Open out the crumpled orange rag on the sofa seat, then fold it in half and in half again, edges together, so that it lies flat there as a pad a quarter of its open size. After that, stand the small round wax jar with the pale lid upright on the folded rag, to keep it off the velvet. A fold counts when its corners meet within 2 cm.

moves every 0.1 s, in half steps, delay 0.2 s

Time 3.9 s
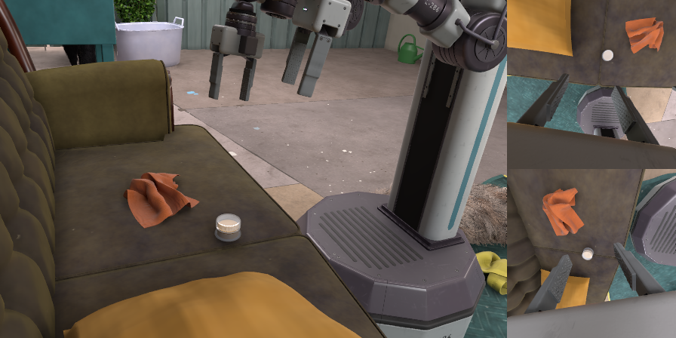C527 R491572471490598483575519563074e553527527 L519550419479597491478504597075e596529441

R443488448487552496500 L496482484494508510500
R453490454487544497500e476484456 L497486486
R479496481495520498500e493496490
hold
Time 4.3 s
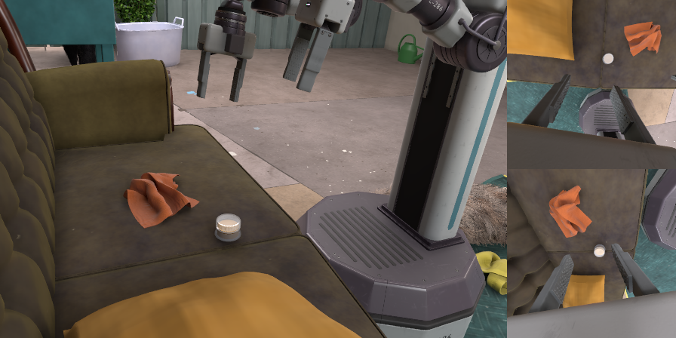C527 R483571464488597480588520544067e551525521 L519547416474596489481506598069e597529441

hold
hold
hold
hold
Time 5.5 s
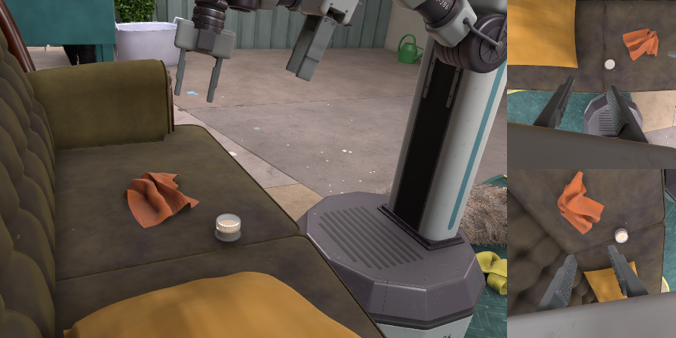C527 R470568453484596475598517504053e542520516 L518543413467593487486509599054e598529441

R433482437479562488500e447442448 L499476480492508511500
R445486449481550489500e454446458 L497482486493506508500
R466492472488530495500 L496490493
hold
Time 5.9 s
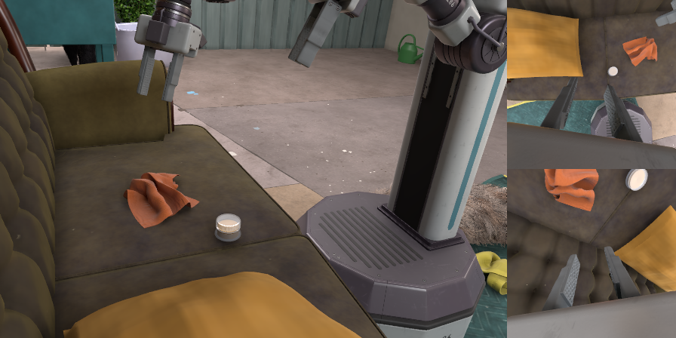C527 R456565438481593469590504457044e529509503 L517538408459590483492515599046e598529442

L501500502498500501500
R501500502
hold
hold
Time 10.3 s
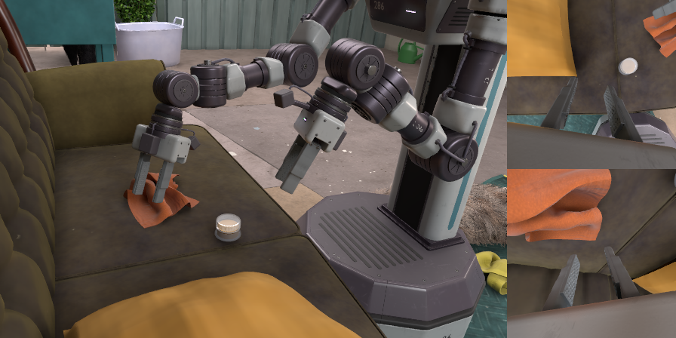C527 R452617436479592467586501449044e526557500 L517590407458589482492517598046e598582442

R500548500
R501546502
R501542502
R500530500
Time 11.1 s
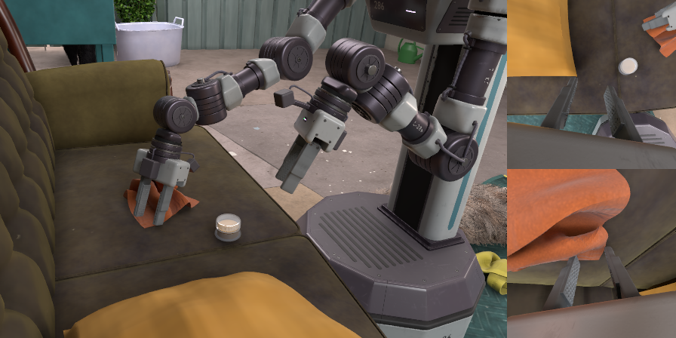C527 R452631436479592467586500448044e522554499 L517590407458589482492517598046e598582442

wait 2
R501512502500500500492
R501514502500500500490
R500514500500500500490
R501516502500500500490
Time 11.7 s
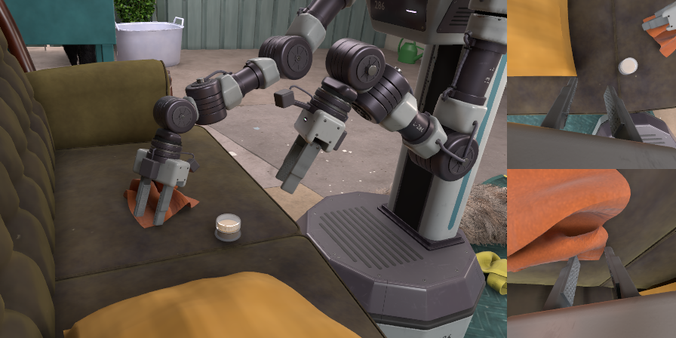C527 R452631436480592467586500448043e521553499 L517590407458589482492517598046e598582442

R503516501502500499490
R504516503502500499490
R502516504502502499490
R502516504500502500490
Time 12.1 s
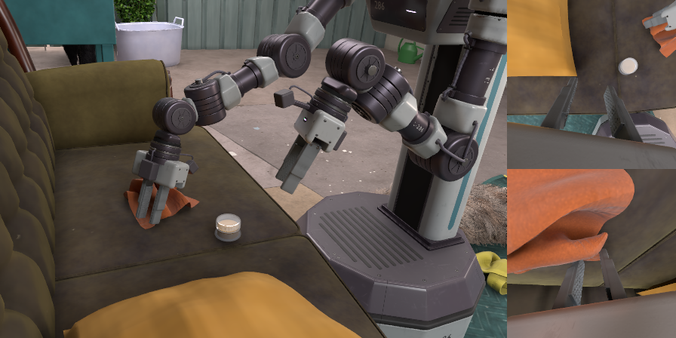C527 R452631435480592466586500449024e520552498 L517590407458589482492517598046e598582442

R502516504500500500492
R502514504500500500495
hold
hold
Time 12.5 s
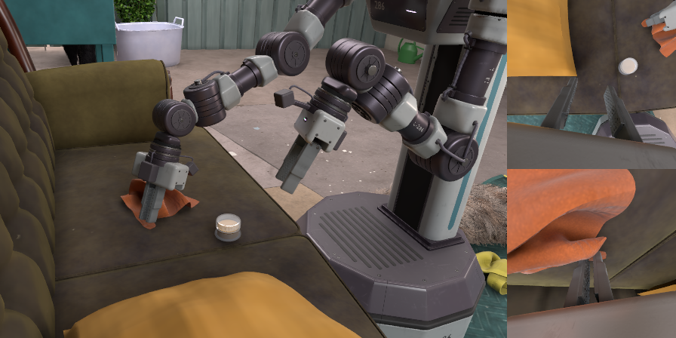C527 R452632435479592466586500448006e519551498 L517590407458589482492517598046e598582442

hold
R504508503e494492501 L501496502
R504494503e494478501 L501484502e495482498
R504476503e496464502 L500466500e495464498
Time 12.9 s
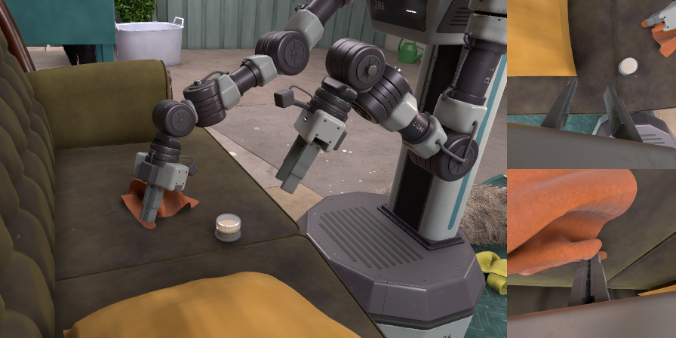C527 R451632435479592466585500448002e519551498 L517590407458589482492517598046e598582442

R501454502e503456501 L500452500e492454497
R504446503e504456500 L501448502e491450496
R503452501e499452498 L502454504e495452498
R501464502e492446497 L501466502e497456499
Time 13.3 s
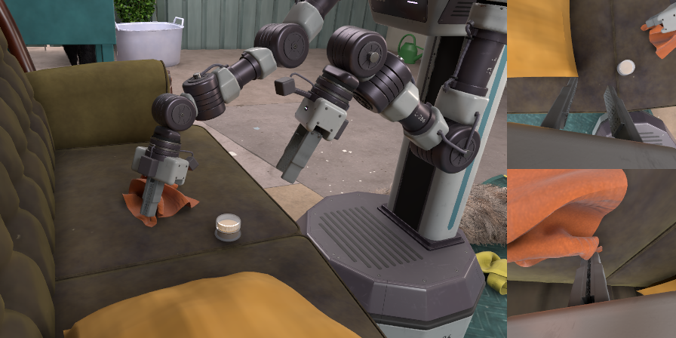C527 R452626435479592467585500448002e520543499 L517582407458589482492517598046e598574441

R500482500e489464496 L503484501e498474501
Le495492498
hold
hold
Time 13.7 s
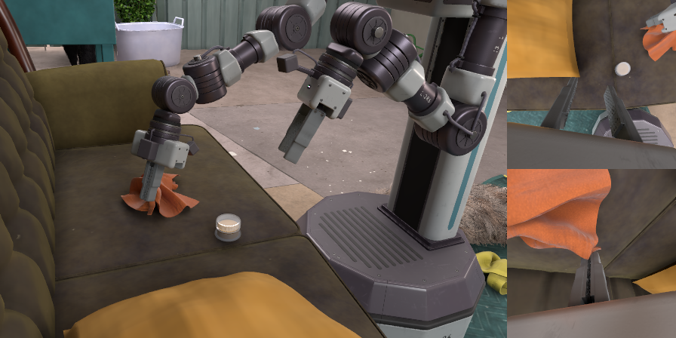C527 R452620435479592467585500448002e519537498 L517576407458589482492516598046e599568442

hold
R501500502
R501498502500498500500
R508482507504490504500
R518460513507482510500
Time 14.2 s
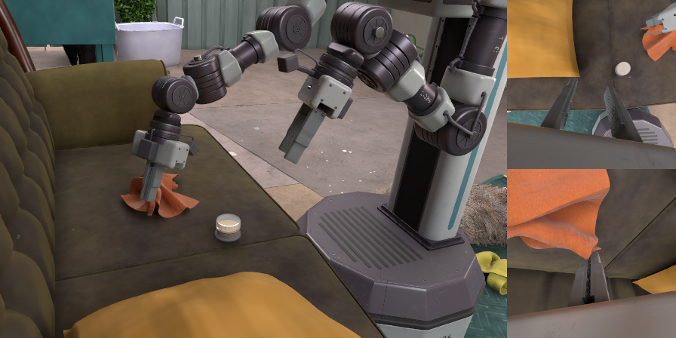C527 R452620435479592467585500448002e519537499 L517576407458589482492516598046e598568442

R531436522512470514500
R538418528514462520500 L501500502
R545406531518456522500
R549402531521452523500
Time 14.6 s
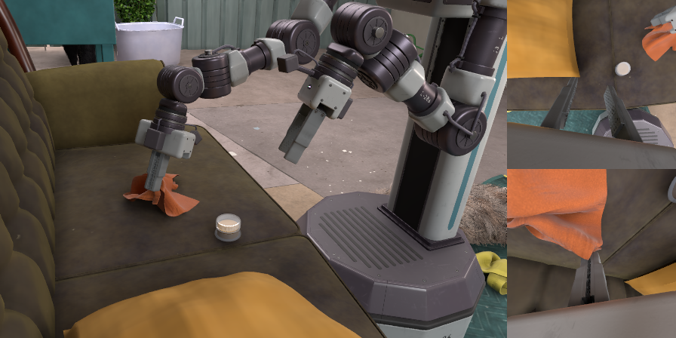C527 R455613437478592468591507458002e527546503 L517576407458589482492516598046e598568442

R547402532521452521500
R547400532523452520500
R548402534523452520500
R549402531520454521500
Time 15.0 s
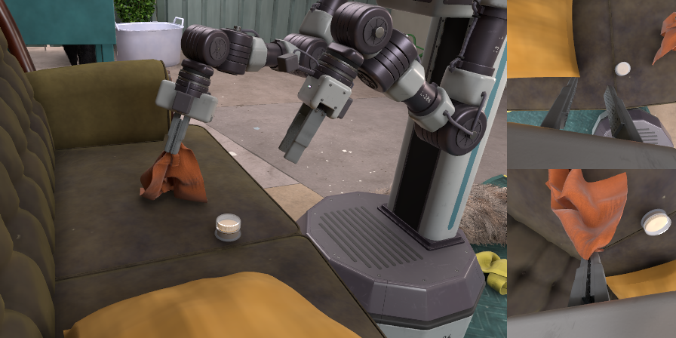C527 R464594443473592473596525490002e534554511 L517576407458589482492516598046e598568442

R556406528516456523500e525508496
R564410524511460526500e529512504
R573416517504462530500e532518515
R581420513498466532500e535522525
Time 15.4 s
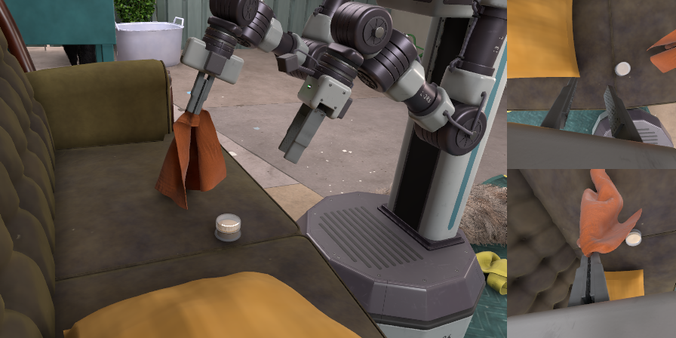C527 R474574449467591475589539524002e537557513 L517576407458589482492516598046e598568442

R581424511495470534500e531520527
R580428509493472535500e522516527
R571438507496476531500e511510521
R556450505497480526500
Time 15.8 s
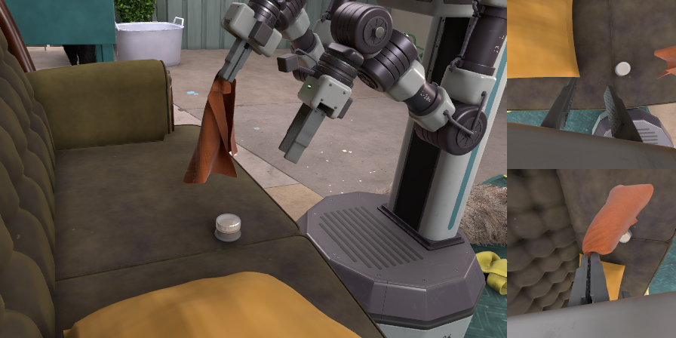C527 R491555452453581464568559544002e545562520 L517576407458589482492516598046e598568442

R535470503499488516500
hold
R504498500
hold
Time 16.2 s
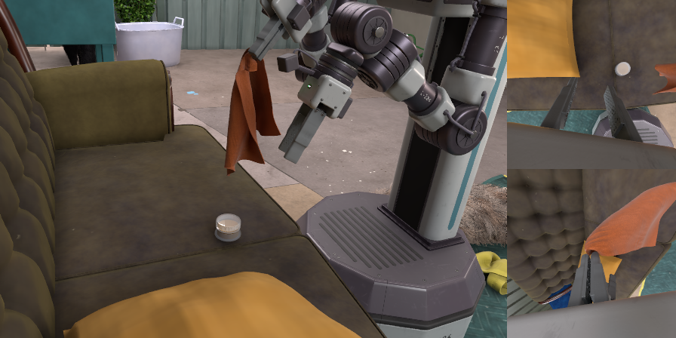C527 R500547453445572457553569549002e545563523 L517576407458589482492517598046e598568442

hold
hold
hold
hold
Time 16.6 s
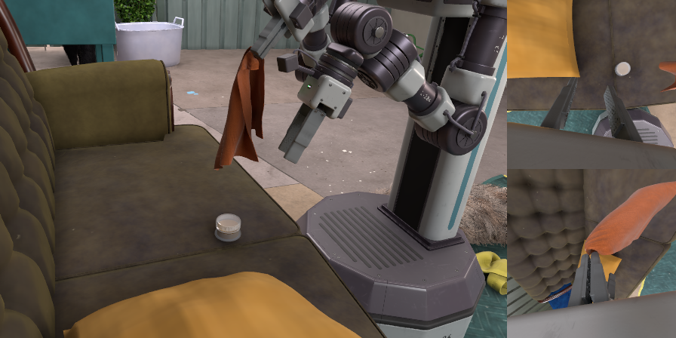C527 R501546453445572457552569550002e545563522 L517576407458589482492517598046e598568442

hold
R503502501
hold
hold
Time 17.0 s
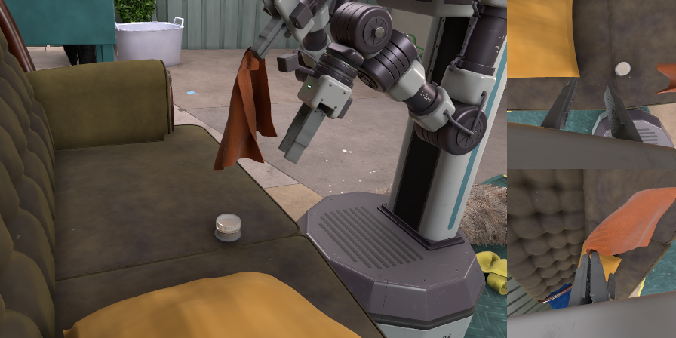C527 R501546453445572457552569550002e545563522 L517576407458589482492517598046e598568442

hold
hold
hold
hold
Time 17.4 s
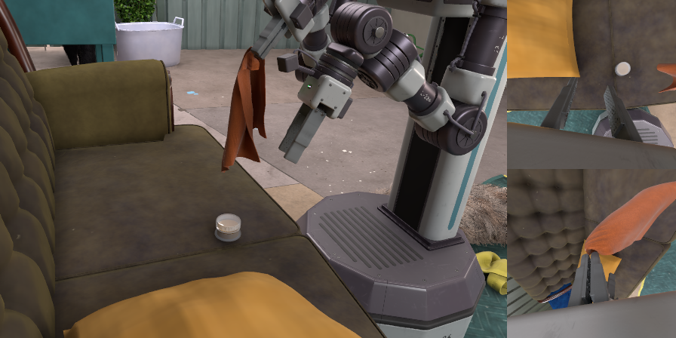C527 R501546453445572457552569550002e546563522 L517576407458589482492517598046e598568442

hold
hold
hold
hold
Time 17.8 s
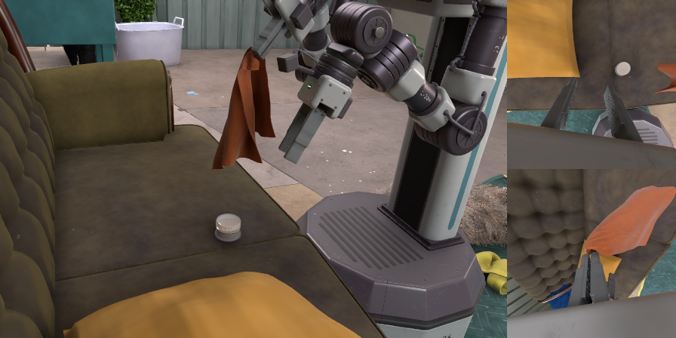C527 R501546453445572457552569550002e546563522 L517576407458589482492517598046e598568442

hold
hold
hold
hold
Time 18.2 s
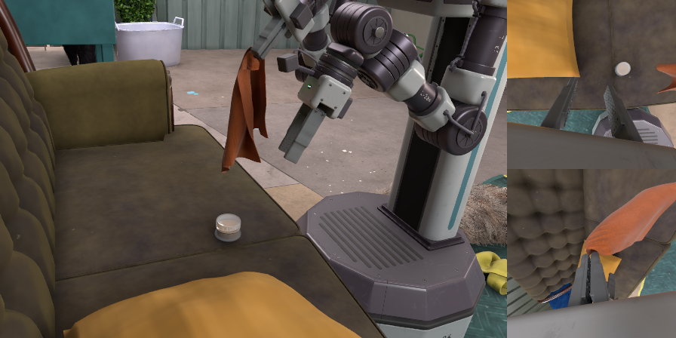C527 R501546453445572457552569550002e545563522 L517576407458589482492517598046e598568442

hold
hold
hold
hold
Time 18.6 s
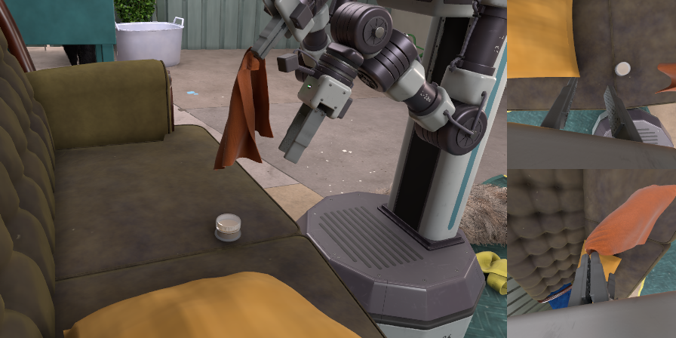C527 R501546453445572457552569550002e545563522 L517576407458589482492517598046e598568442

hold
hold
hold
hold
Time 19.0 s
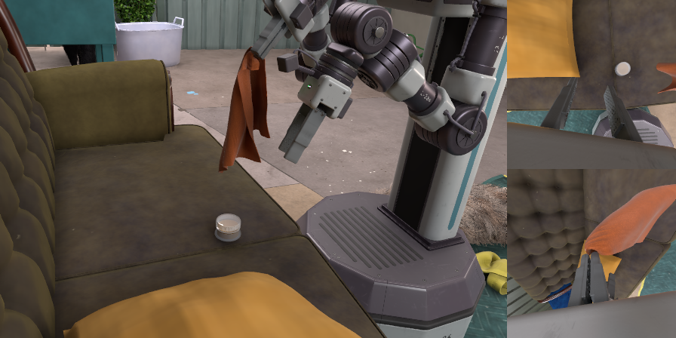C527 R501546453445572457552569550002e546563522 L517576407458589482492517598046e598568442

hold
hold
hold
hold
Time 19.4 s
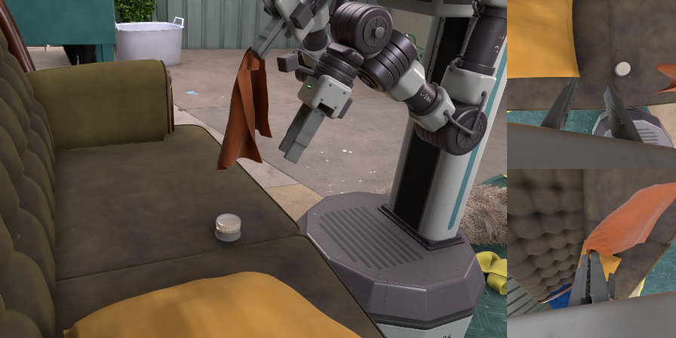C527 R501546453445572457552569550002e546563522 L517576407458589482492517598046e598568442

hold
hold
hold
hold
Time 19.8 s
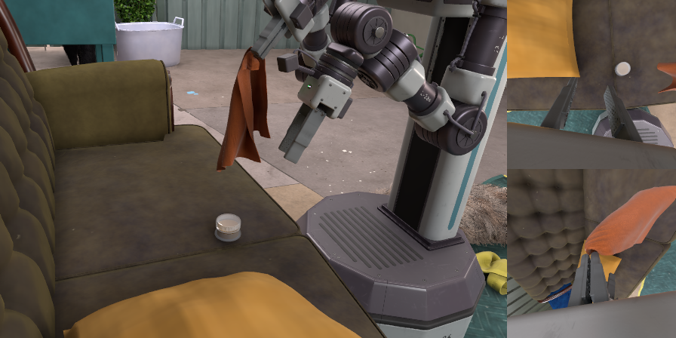C527 R501546453445572457552569550002e546563522 L517576407458589482492517598046e598568442

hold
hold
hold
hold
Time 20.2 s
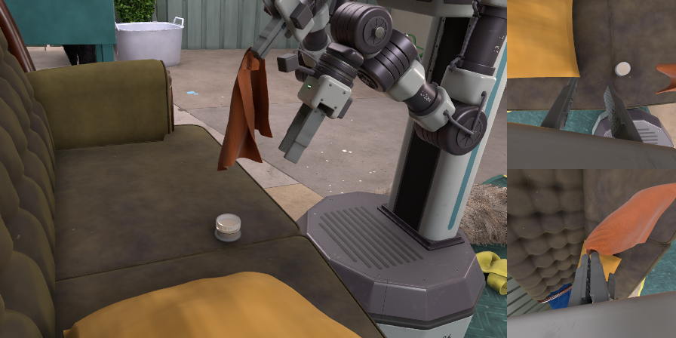C527 R501546453445572457552569550002e546563522 L517576407458589482492517598046e598568442

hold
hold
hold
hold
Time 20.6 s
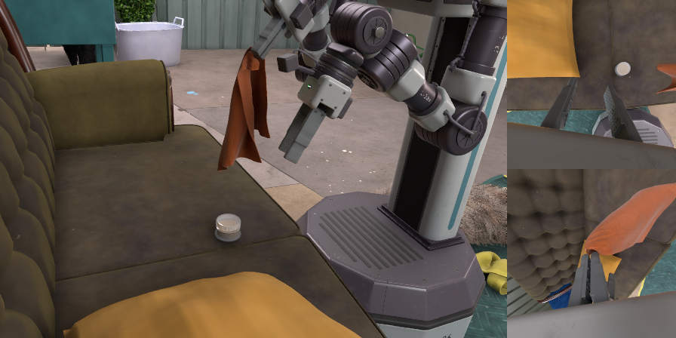C527 R501546453445572457552569550002e546563522 L517576407458589482492517598046e598568442

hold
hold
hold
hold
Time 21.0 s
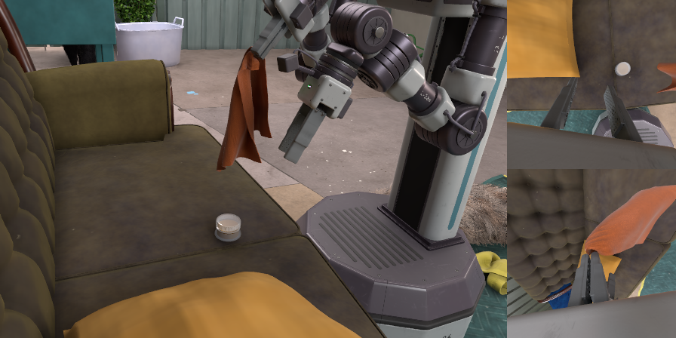C527 R501546453445572457552569550002e546563522 L517576407458589482492517598046e598568442

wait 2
R497516513502500499500
R494532523504500496500
R491548536509500491500
R487558542511502490500
R487564549513502489500 L500504504
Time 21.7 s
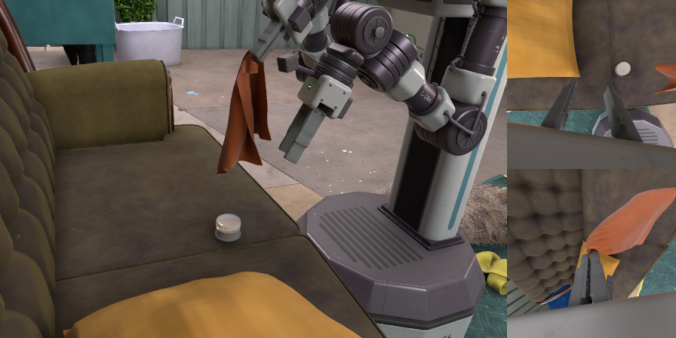C527 R500549455446573458553568551002e547564525 L517576407458589482492517598046e598568442

R485564555513502489500 L499508512502498499500
R482564563514502488500 L498514523504496498500
R479562566514502488500 L496518533505496497500
R479558571513502489500 L494524541507496496500
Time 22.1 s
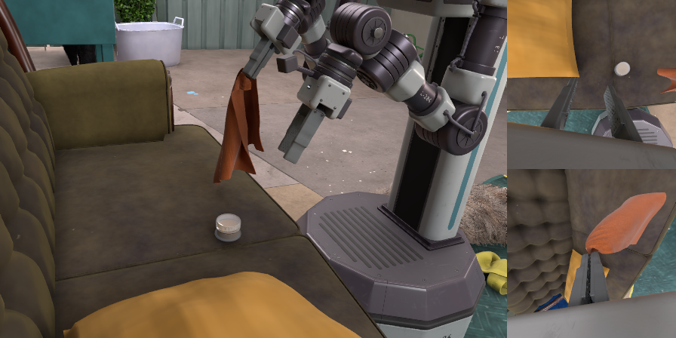C527 R498561464452580465559559555002e552566531 L517577408458589482492516598046e599568442

R479558575513502489500 L492528547509494496500
R478558576513502491500 L493528548509492496500
R477560574513502491500 L493528548509492496500
R477562574513502491500 L495528547509494496500
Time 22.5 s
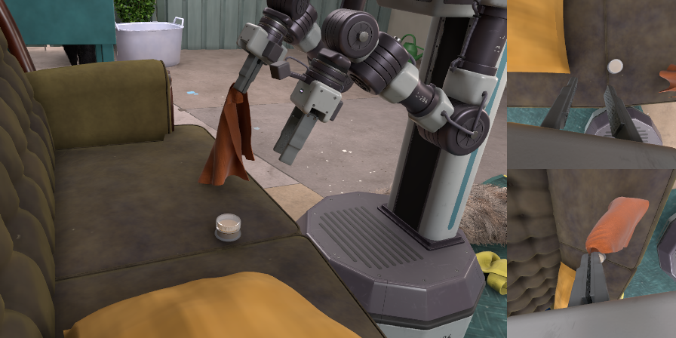C527 R493573478458587473563549560002e559568537 L515581416461591485489512599046e600568442

R479562569512500492500 L494526546507494496500
R479564566510500493500 L496524545507494496500
R480568564510502493500 L495524543507494496497
R482572563508502494500 L494524541507494496500
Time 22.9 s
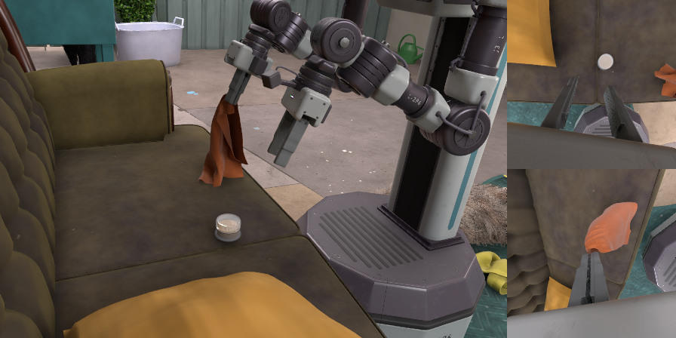C527 R489585492464591481567539563002e564569541 L514586425465593488484507598046e600568442

R480572564508502494500 L492524542506494495500
R481568561508502494500 L493524539507494496500
R482566558509500496500 L495522538507496496500
R487556549507500496500 L496518533505496497500
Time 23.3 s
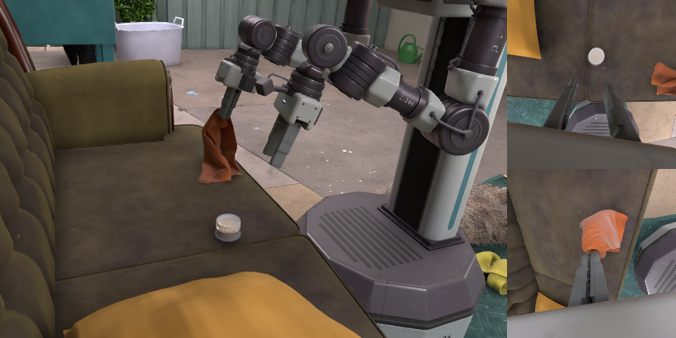C527 R485599505469594486569532565002e568569542 L512590433468594490480503598043e599568441

R488544539 L497514526504496498500
R494524523 L498510514
R497510508 L500506504502500499500
R501502502502500499500
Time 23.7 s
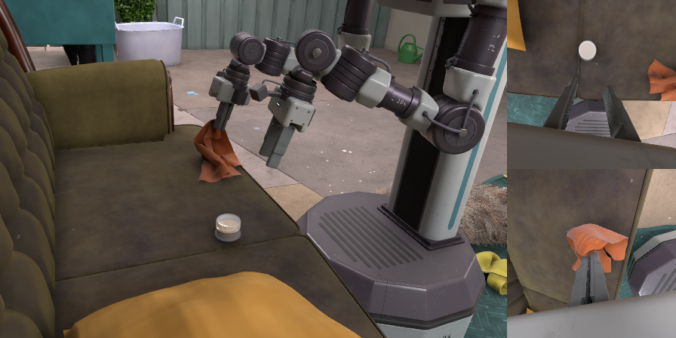C527 R481610515472596490570527566002e569569542 L511594440471595493476500597043e598568442

hold
hold
hold
hold
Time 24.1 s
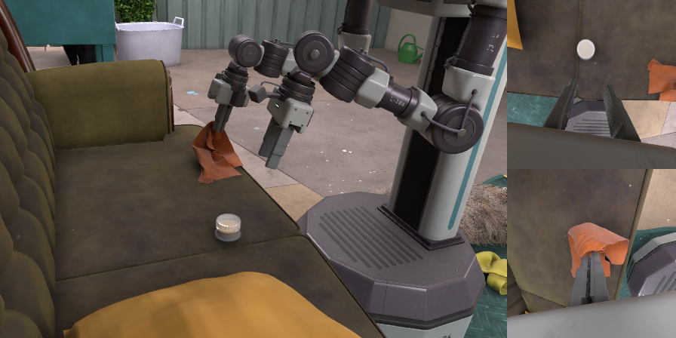C527 R481611516472596491570526566002e569569543 L511595441471595494476499597043e598568443

hold
R501500497
L502500499
hold
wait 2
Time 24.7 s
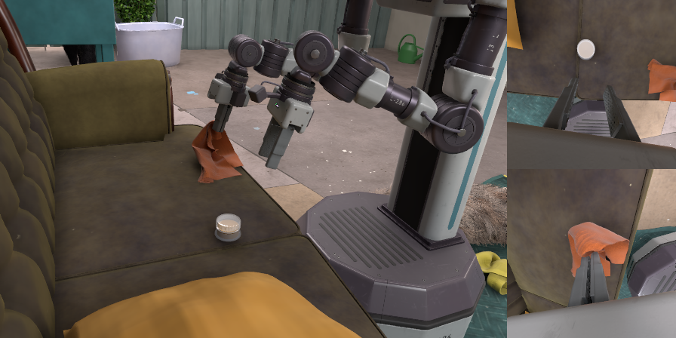C527 R481611516473596491570526566002e568569543 L511595440471595494476499597043e598568443

R498502505504490503500 L496512522500504500500
R494502510506478504500 L487522547500510500500
R490502516511468504500 L481532570501516502500
R488502517513462504500 L476536581501520502500
R487502520515456504500 L474542591499522503500
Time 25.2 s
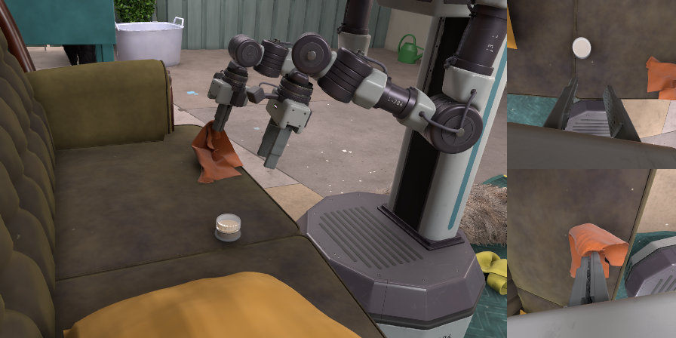C527 R480611517472596491565526571002e568569543 L510596445471596494479500598043e598568443

R487502522515454504500 L473542594499522503500
R486502521515454504500 L474544596499522503500
R487502520516454505500 L473542598502522504500
R486502521518452504500 L471544599502524504500
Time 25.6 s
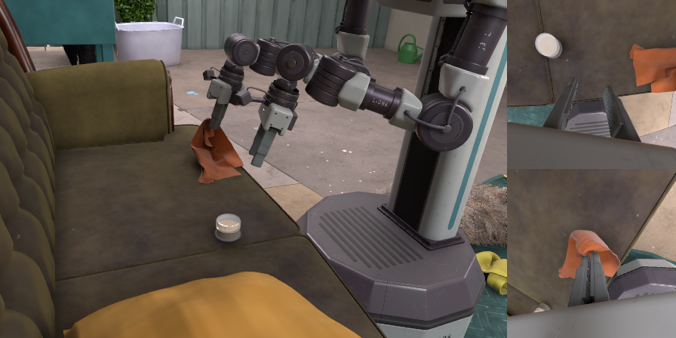C527 R478611521472596492541519589002e567569541 L505604462469595498493500600043e593567443

R487502522518454504500 L470542597502524504500
R486502521515454504500 L472542597500522504500
R487502520515456504500 L475540593500520504500
R489500514513464503500 L477534579500518504500
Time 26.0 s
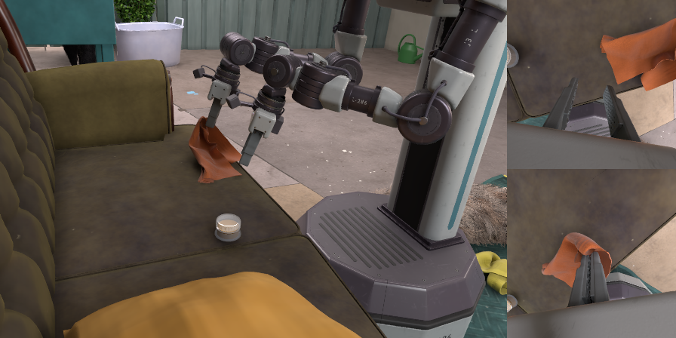C527 R475612525471596494510509599002e564569541 L499613481468595503509500600043e585566446

R493500513510472502500 L482526563502514504500
R496500506505484502500 L491516536501510502500
hold
L501500502
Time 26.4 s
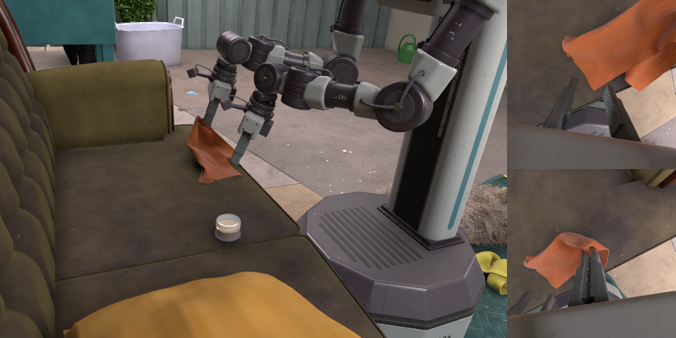C527 R472612528471596495484500599002e562568541 L495620497466594506521501598043e577563451

hold
hold
L500510500
L500518500
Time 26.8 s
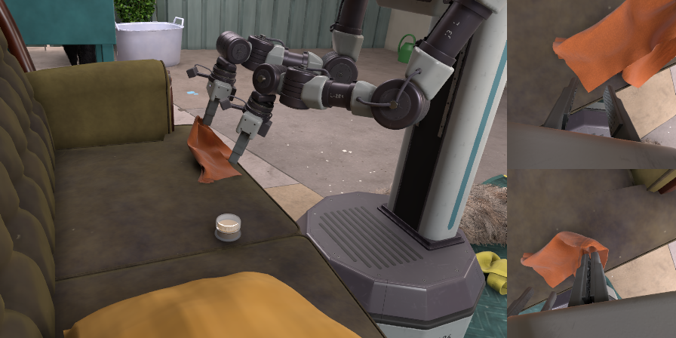C527 R472612529471596495481499598002e562568541 L494620499466594507523501597043e577562452

L500528500
R500502500 L501530502e489496492
L500534500e485494487
L499534498e487494491
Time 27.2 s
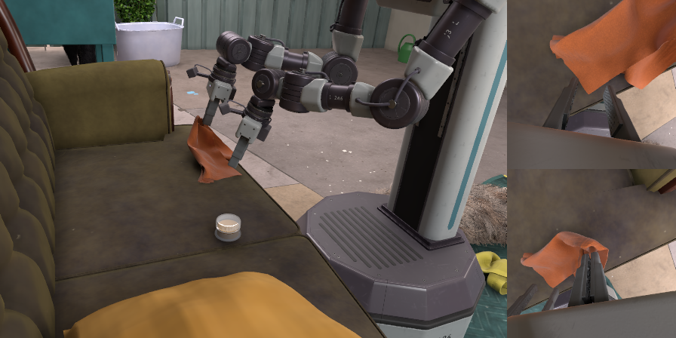C527 R472612529471596495481499598002e562568541 L494624499466594507523501597043e576562452

R502500499 L500530500e491496496
L503524501502500499492e492496497
L500516500
L499508498500500500480
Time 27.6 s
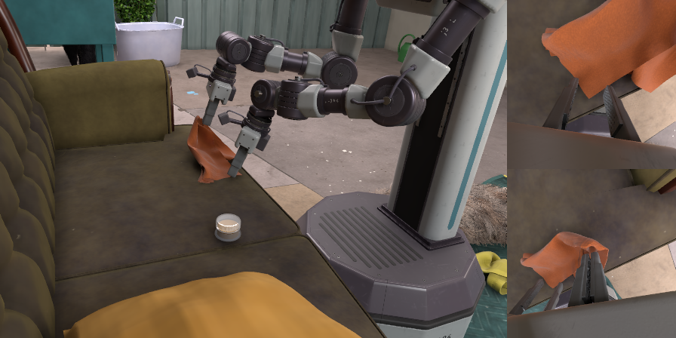C527 R472612529471596495481499598002e562568541 L494630499466594507523501597043e573561450

L500506500
L498506501501500502490
L498508501501500502490
L500508500500500500490e492496497
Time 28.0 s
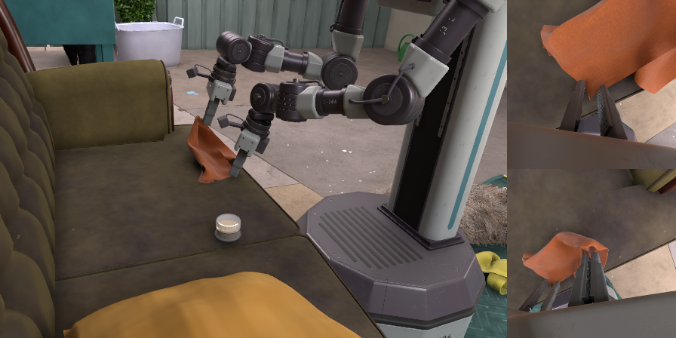C527 R472612529471596495481499598002e562568541 L494632499467594507523501597020e572561450

L500508500500500500492e488496495
L499508498500500500495e490496494
hold
hold
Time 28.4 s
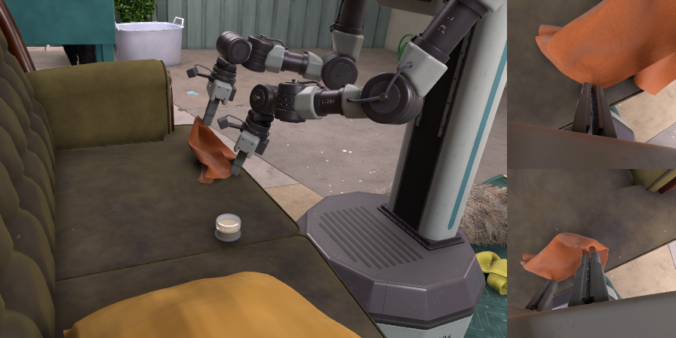C527 R472612529471596495481499598002e562568541 L494633500466594508523500597003e571560450

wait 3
Le483492488
Le466482477
Le456476470
Le453474474
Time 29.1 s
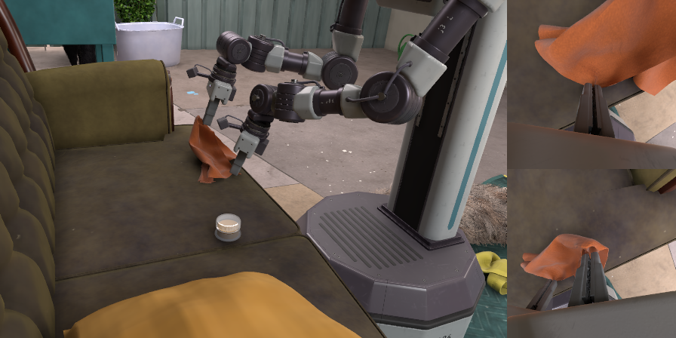C527 R472612529471596495481499598002e562568541 L494633499466594508523500597002e570559449

Le451470478
Le449466483
Le448462486
L502504499e448460490
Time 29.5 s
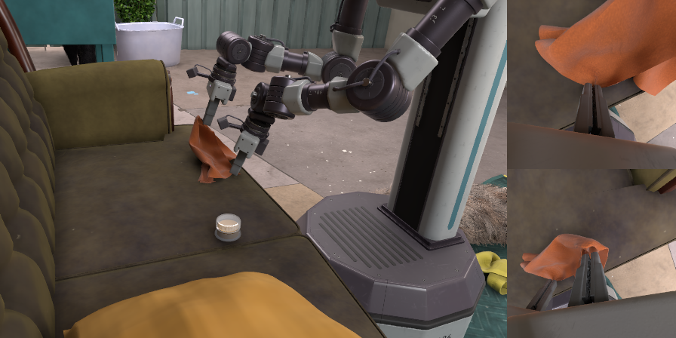C527 R472612529471596495481499598002e562568541 L494633499466594507523501597002e559553443

Le448456495
Le449454501
Le449452505
Le451452509
